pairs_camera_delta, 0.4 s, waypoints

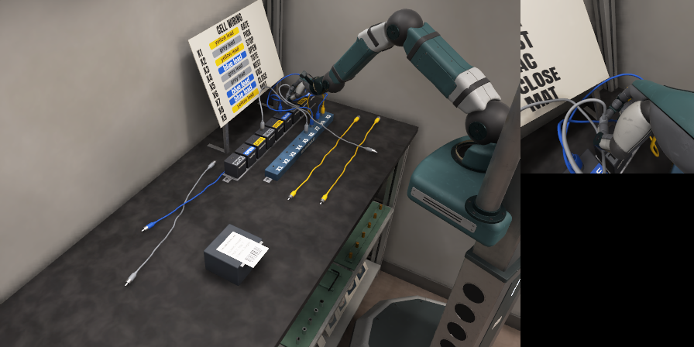R 103 -288 1812, -71 49 50, 11 -63 77, 4, tips 18 31 108, 18 54 110, 7 46 62. Base. Camera 1027, 0 -77 -63

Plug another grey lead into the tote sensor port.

position x=+6 y=-2 z=+1 rotation rx=+1.7 ry=+1.1 rz=-8.4 grip=-4 thumb thumb_x=+0 thumb_y=+7 thumb_z=-6 index index_x=+3 index_y=-13 index_z=-9 middle middle_x=+0 middle_y=+0 middle_z=+0 | base forward=+0 left=+0 turn_left=+0.0
